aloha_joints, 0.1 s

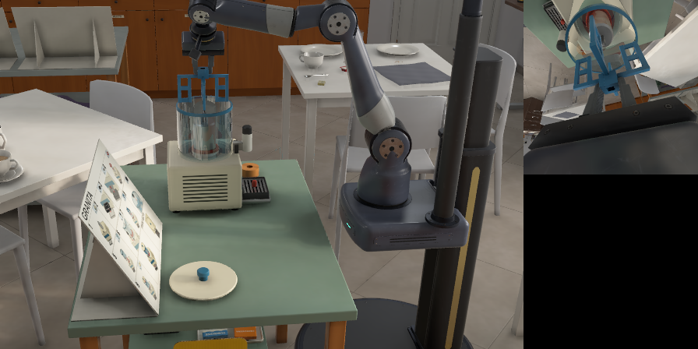R joints 6 31 49 -30 96 -100, 555 -165 402, 0 -50 -86, 100 0 1, 29. Torso joints 422. Base. Camera 622 1689 951, -11 -90 -43, -99 12 1
[0.107, 0.535, 0.857, -0.525, 1.668, -1.747, 0.27, 0.422, 0.000, 0.000, 0.000]

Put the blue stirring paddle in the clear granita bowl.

[0.106, 0.536, 0.883, -0.527, 1.649, -1.746, 0.01, 0.422, 0.000, 0.000, 0.000]
